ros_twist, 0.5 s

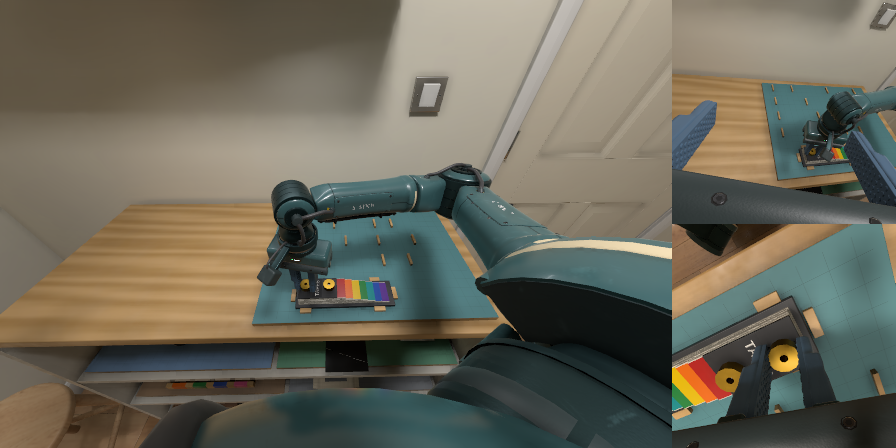R 381 -134 59, 0 -1 -100, 67 74 0, 23. L 344 134 422, 63 -66 -41, -72 -70 3, 110. Base. Head -31 40. Camera 102 -43 467, 66 -39 -64, -51 -86 0

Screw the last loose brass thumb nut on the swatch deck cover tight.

right_twist: {linear: {x: 0.000, y: 0.000, z: -0.001}, angular: {x: 0.03, y: 0.00, z: -2.24}}
right_gripper: {position: 0.010}
left_twist: {linear: {x: 0.000, y: 0.000, z: 0.000}, angular: {x: 0.00, y: 0.00, z: 0.00}}
left_gripper: {position: 0.110}
cmd_vel: {linear: {x: 0.000, y: 0.000}, angular: {z: 0.000}}
head: {pan: 0.00, tilt: 0.00}
